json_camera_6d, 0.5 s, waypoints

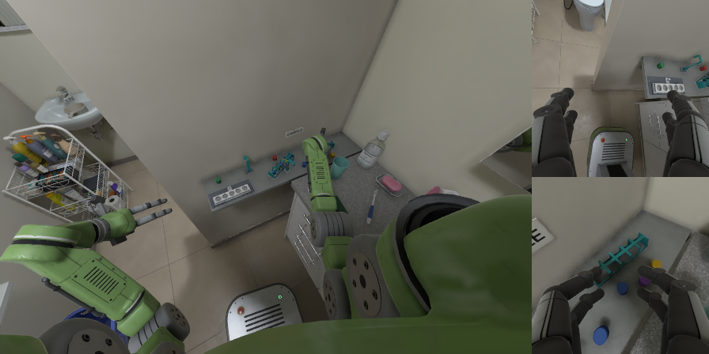R 261 -142 898, 31 -12 94, 90 34 -26, 50, tips 18 -33 146, 18 33 147, -18 33 147, -18 -33 146. L -392 130 582, 8 1 100, 88 -47 -7, 126, tips 18 74 147, 18 -74 147, -18 -74 147, -18 74 147. Base. Head -16 53. Camera 1620, 0 -60 -80
{"right": {"position": [0.261, -0.142, 0.898], "rotation": [0.291, -0.932, -0.215, 0.904, 0.341, -0.257], "gripper": 0.050, "thumb": [0.018, -0.033, 0.146], "index": [0.018, 0.033, 0.147], "middle": [-0.018, 0.033, 0.147], "ring": [-0.018, -0.033, 0.146]}, "left": {"position": [-0.392, 0.130, 0.582], "rotation": [-0.467, -0.883, 0.047, 0.880, -0.469, -0.071], "gripper": 0.126, "thumb": [0.018, 0.074, 0.147], "index": [0.018, -0.074, 0.147], "middle": [-0.018, -0.074, 0.147], "ring": [-0.018, 0.074, 0.147]}, "base": [0.000, 0.000, 0.000], "head": [-0.280, 0.924]}

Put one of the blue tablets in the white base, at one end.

{"right": {"position": [0.272, -0.139, 0.926], "rotation": [0.288, -0.932, -0.221, 0.905, 0.340, -0.255], "gripper": 0.050, "thumb": [0.018, -0.033, 0.147], "index": [0.018, 0.033, 0.147], "middle": [-0.018, 0.033, 0.147], "ring": [-0.018, -0.033, 0.147]}, "left": {"position": [-0.391, 0.131, 0.581], "rotation": [-0.467, -0.883, 0.046, 0.880, -0.469, -0.071], "gripper": 0.126, "thumb": [0.018, 0.074, 0.147], "index": [0.018, -0.074, 0.147], "middle": [-0.018, -0.074, 0.147], "ring": [-0.018, 0.074, 0.147]}, "base": [0.000, 0.000, 0.000], "head": [-0.279, 0.924]}
